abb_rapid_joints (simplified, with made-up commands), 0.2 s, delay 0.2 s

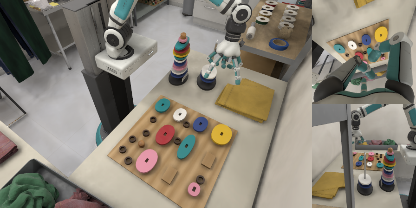R joints -16 20 96 -14 66 95, 591 100 286, 4 -22 -97, 30 -93 22, 150, tips 0 28 100, 26 -8 108, 65 90 134, -65 89 134, -26 -8 108. Torso joints 690. Base. Camera 719 -626 842, -37 54 -76, 83 56 0
MoveAbsJ [-16.5,20.4,95.6,-14.1,65.7,94.6], v10, fine, tool0;
g_MoveTo 150.3;
Set_thumb [0.0,27.8,100.1];
Set_index [25.9,-8.1,108.2];
Set_middle [65.4,89.8,134.2];
Set_ring [-65.1,89.4,134.2];
Set_little [-25.9,-8.5,108.2];
Set_torso [690.2];
Set_base [0.0,0.0,0.0];

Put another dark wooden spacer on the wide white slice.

MoveAbsJ [-7.9,24.5,94.6,-18.2,60.9,90.5], v300, fine, tool0;
Set_thumb [0.0,27.7,100.3];
Set_index [25.4,-8.0,109.0];
Set_middle [65.4,89.7,134.3];
Set_ring [-65.1,89.4,134.1];
Set_little [-25.2,-8.0,108.7];
